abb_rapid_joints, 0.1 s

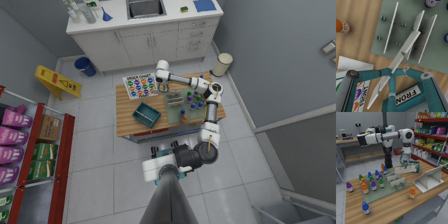R joints 89 34 -83 100 88 -96 -97, 610 -117 971, 0 0 -100, -95 30 0, 0, tips 0 -7 199, 4 4 199, -5 3 198. Torso joints 353. Base. Camera 65 -21 1853, 36 -9 -93, -24 -97 0
MoveAbsJ [88.9,34.2,-82.6,99.6,87.9,-96.1,-97.5], vmax, fine, tool0;
g_MoveTo 0.0;
Set_thumb [0.0,-7.3,198.6];
Set_index [3.5,3.6,199.0];
Set_middle [-5.1,3.4,197.9];
Set_torso [353.4];
Set_base [0.0,0.0,0.0];

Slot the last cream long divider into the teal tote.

MoveAbsJ [88.6,30.3,-82.6,105.4,88.2,-96.3,-78.3], vmax, fine, tool0;
g_MoveTo 13.6;
Set_thumb [0.0,8.8,192.5];
Set_index [-14.3,-11.1,189.0];
Set_middle [9.8,-8.1,190.9];
Set_base [0.0,0.1,0.0];
